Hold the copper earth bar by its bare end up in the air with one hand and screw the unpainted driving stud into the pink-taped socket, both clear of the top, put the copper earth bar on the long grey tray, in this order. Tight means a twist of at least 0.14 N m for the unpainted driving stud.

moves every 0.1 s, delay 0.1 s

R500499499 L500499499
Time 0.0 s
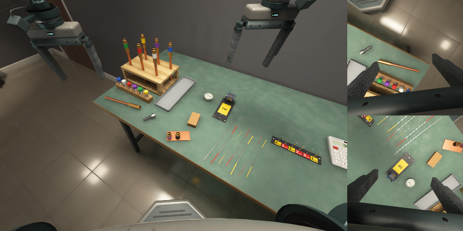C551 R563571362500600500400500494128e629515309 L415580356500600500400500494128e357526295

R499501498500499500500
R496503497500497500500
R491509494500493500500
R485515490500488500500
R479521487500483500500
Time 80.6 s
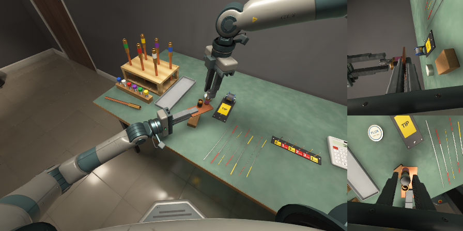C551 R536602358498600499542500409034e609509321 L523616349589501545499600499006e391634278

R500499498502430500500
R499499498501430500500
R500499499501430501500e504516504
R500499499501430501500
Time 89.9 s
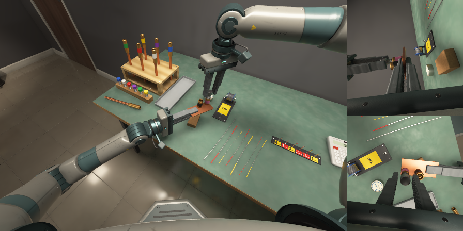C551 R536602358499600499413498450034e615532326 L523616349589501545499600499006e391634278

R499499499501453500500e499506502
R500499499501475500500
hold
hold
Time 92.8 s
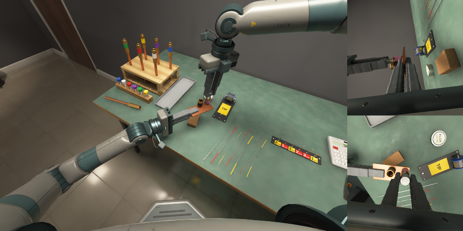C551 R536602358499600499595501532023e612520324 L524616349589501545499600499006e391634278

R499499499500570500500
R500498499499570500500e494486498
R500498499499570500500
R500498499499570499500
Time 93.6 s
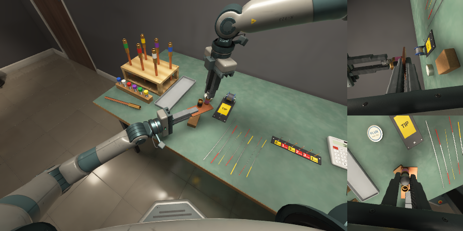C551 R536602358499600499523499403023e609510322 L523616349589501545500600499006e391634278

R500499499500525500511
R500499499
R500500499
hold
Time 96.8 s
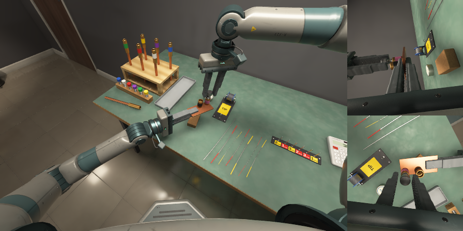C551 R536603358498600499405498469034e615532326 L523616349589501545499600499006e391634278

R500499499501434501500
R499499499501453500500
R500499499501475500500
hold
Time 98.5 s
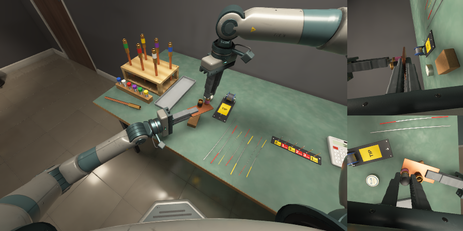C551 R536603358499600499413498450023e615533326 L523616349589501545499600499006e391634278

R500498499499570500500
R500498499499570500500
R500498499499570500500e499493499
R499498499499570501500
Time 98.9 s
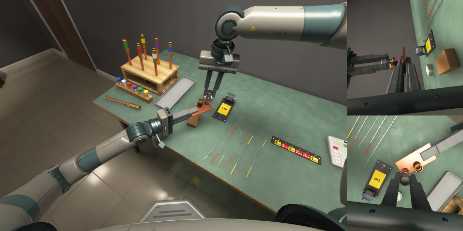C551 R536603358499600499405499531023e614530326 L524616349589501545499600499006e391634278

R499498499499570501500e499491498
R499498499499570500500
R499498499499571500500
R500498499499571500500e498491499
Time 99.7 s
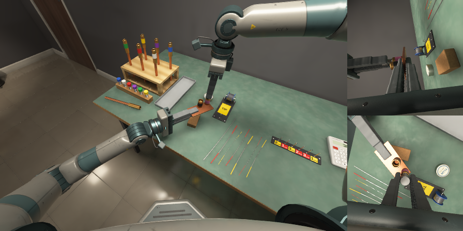C551 R536603358499600499540502592023e613524325 L524616349589501545499600499006e391634278

R499498499499570500500
R500498499499570500500e497488498
R500498499499571500500
R500498499499571500500
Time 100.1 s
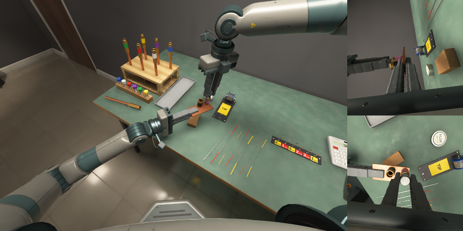C551 R536603358499600499595501532023e612520324 L524616349589501545499600499006e391634278

R499497499499570500500e495488498
R499498499499570500500
R499497499499570500500
R499497499499570500500e494486498
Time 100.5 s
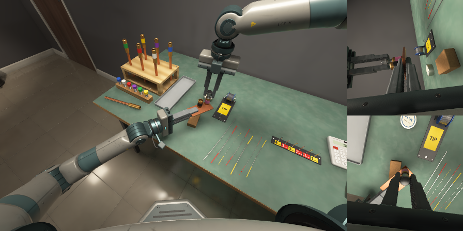C551 R536603358499600499587500451023e611515323 L523616349589501545499600499006e391634278

R500497499499570500500
R500498499499570500500
R500498499499558500500
R499498499500536500500
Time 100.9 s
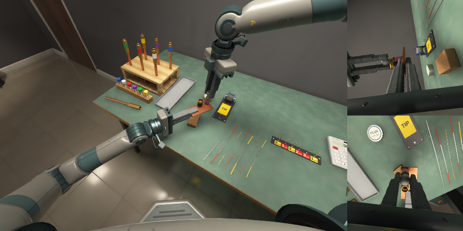C551 R536603358499600499523499403023e609510322 L524616349589501545499600499006e391634278

R499498499500516500511
R499499499
hold
hold
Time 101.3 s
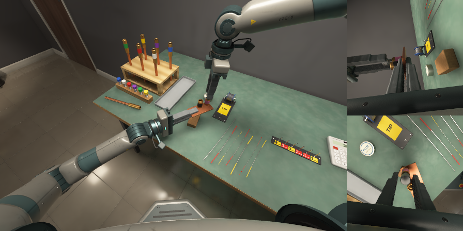C551 R536603359499600499491499400034e608509322 L523617349589501545499600499006e391634278

R500500499500487500500
R500499498501465500500e502508502
R500499498501445500500
R500499498501434500500
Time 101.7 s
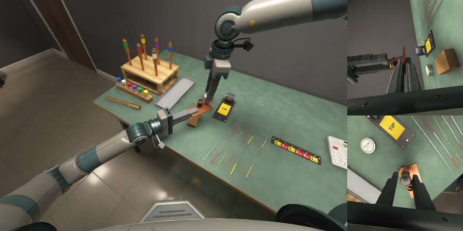C551 R536603359498600499506499400034e609510322 L523617349589501545499600499006e391634278

R500499499501431501500e505515504
R500499499501430501500
R500499499501430501500
R500499499502430501500
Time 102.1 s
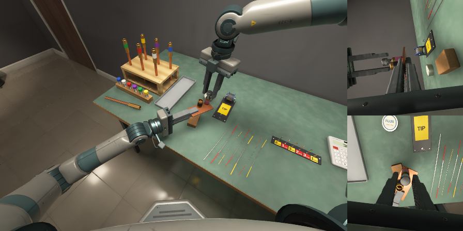C551 R536603358498600499575500434034e611514323 L523616349589501545499600499006e391634278

R500499499502430501500e503513503
R500499499502430500500
R499499499502430500500
R499500499501430500500
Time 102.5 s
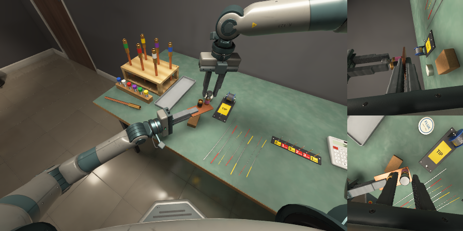C551 R536603358498600499599502511034e612519323 L523616349589501545499600499006e390634278

R499499499501430501500e502512503
R500499499501430501500
R500499498501430501500
R500499498501429500500e501512503
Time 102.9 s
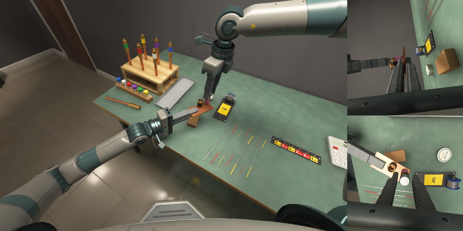C551 R536603359498600499558502581034e614523324 L523617349589501545499600499006e391634278

R500499499502429500500
R499499499502430501500e500509502
R499499498501430501500
R499499499501430500500
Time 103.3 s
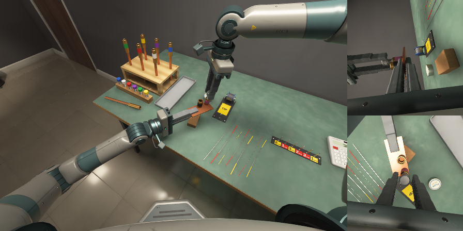C551 R536603358498600499478500598034e614527325 L523616349589501545499600499006e391634278

R500499499501430500500e499509503
R500499499501430500500
R500499499501430501500
R500499498502430501500e500509502
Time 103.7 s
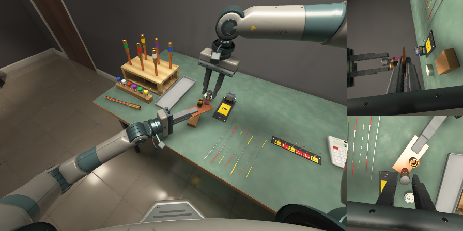C551 R536603359498600499413499550034e615529325 L523616349589501545499600499006e391634278

R499499498502430501500
R499499498502430500500
R499499499501430500500e498507503
R500499499501430500500
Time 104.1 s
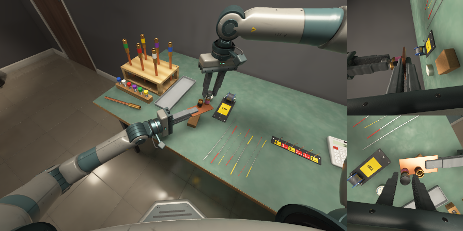C551 R536603358498600499405498469034e615533326 L523616349589501545499600499006e391634278

R500499500501442500500
R500499499501464500500
hold
hold
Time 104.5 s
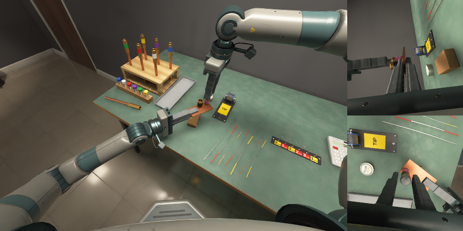C551 R536603359498600499447498415034e615535326 L523617349589501545499600499006e391634278

hold
hold
R499499498500500500466
R500499498500504500500
R500499498500522500500
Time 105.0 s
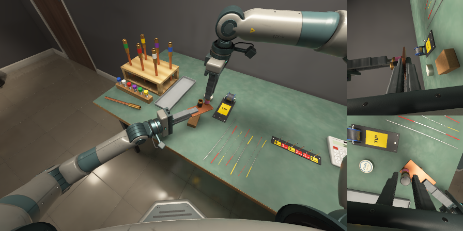C551 R536603358499600499450498414034e615535326 L523617349589501545499600499006e391634278

R500499499500542500500e500495499
R500499499499557500500
R500499499499563499500
R499498499499565499500e498493500
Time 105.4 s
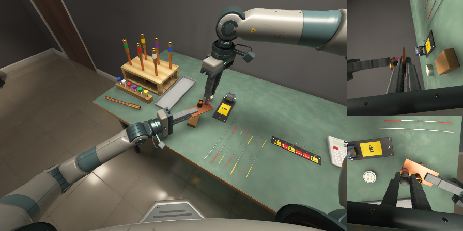C551 R536604358498600499421498439023e615534326 L524617349589501545499600499006e390634278

R499498499499565499500
R500499499499566499500
R500499499499566500500e497493500
R500499499499565500500
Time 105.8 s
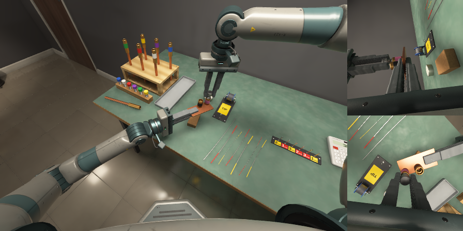C551 R536603358499600499401499512023e615531326 L524616349589501545499600499006e391634278

R500498499499565500500
R499498499499565499500e497491500
R499498499499565499500
R499498499499565500500
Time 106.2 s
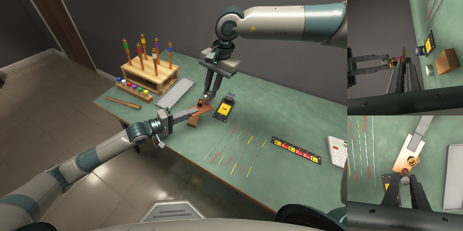C551 R536603358499600499438500578023e614529325 L524616349589502545499600499006e391634279

R500499499499566500500e498492499
R500498499499566500500
R500498499499566500500
R499498499499565500500e497491499
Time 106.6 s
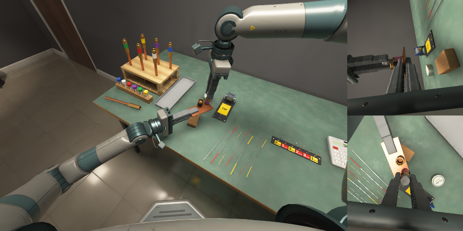C551 R536604358499600499510501599023e613525325 L524616349589502545499600499006e391634278

R499498499499565500500
R500498499499565500500
R500498498499565500500
R500498498499565500500e497489498
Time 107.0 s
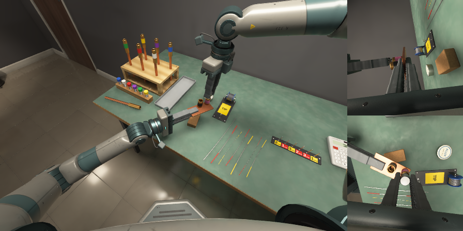C551 R536604358499600499577502564023e613522324 L524616349589501545499600499006e391634278

R499498499499565500500
R499498499499566500500
R499498499499566500500
R499498499499566500500e495488498
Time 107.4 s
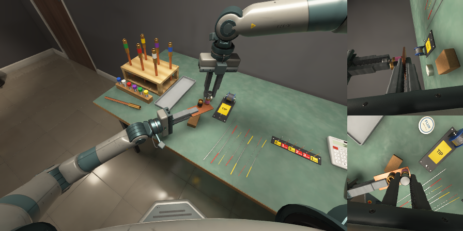C551 R536604358499600499600501492023e612518324 L524616349589501545499600499006e391634279

R499498499499566500500
R499497499499566499500
R499498499499563499500
R499498499500545500500
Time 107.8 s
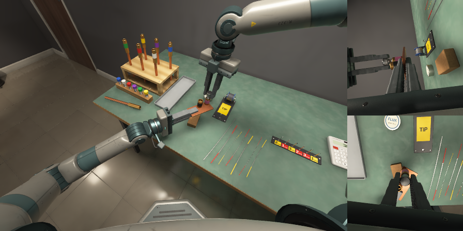C551 R536603358498600498566500425024e611514323 L523616349590501544500600499006e390633279

hold
hold
R500498499500503500500
hold
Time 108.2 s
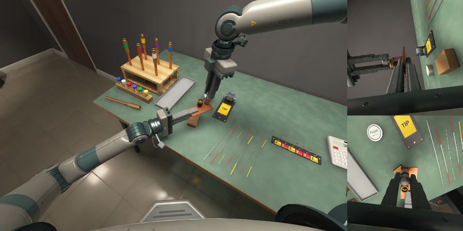C551 R536603358498600499533499406023e610512322 L523616349590501544500600499006e390634279

hold
L500498499501499500522
hold
hold
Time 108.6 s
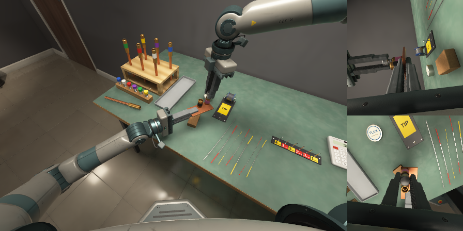C551 R536603358498600499532499405023e610512322 L524616349590501544500600499014e390634279

hold
R499497499 L497500498
L493500496
L486499492
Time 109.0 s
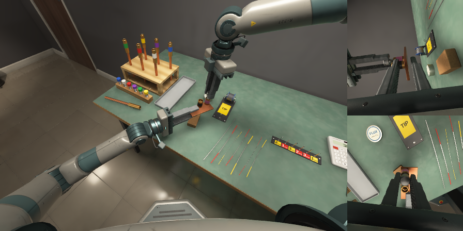C551 R536604358499600499531499405023e610512322 L523616349589500545500600500028e391634278

L477499488500500500503
R498497501 L469498484500500499504
R496497506500498500500 L463498481
R491497516500496500500 L465499481
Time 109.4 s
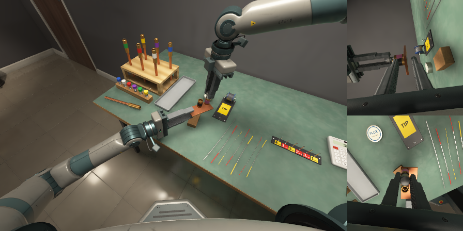C551 R536604359499600499531499405023e610512322 L517616345589500545500600500032e384633274

R484498528500492500500e477504515 L471499485
R478498540501490501500 L481499490
R473498549501487501500
R471498555501486500500
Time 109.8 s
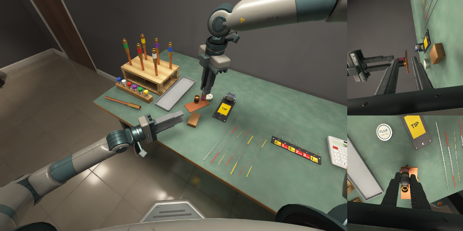C551 R531604367499600498539499408023e603513327 L507616340589500545500600500032e374628268

R470500557501485500500 L500499498
R470502557501485500500
R470505557502485501500
R470508556502486501500
